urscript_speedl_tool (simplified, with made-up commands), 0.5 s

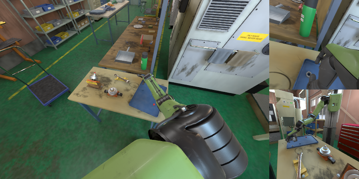R 104 718 631, -23 97 13, 51 0 86, 20, tips 17 22 107, 17 71 108, 6 43 74, -10 40 66. Base. Head -32 54. Camera 1614, 0 80 59, 100 0 0

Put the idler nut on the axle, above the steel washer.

speedl(in_tool([0.007, 0.001, 0.039, 0.02, 0.00, -0.08]), a=5)
rq_move(228)
set_thumb([-0.001, 0.007, -0.003])
set_index([0.001, -0.011, -0.004])
set_middle([0.000, 0.000, 0.000])
set_ring([0.000, 0.000, -0.002])
set_base([0.000, 0.000, 0.000])
set_head([0.00, 0.00])
